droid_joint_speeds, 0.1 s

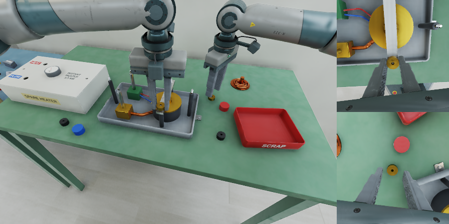R joints 99 45 -93 103 -83 92 -161, 604 -253 869, 0 0 -100, -62 78 0, 45. L joints 104 12 -87 107 104 -92 -101, 490 -39 930, 0 0 -100, -28 -96 0, 26. Torso joints 555. Camera 134 -13 1280, 68 -9 -73, -14 -99 0

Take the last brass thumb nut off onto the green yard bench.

[0.00, 0.00, 0.00, 0.00, 0.00, 0.00, 0.00, 0.65, 0.16, 0.00, -0.20, 0.01, 0.10, 0.20, 2.10, 1.00, 0.003]
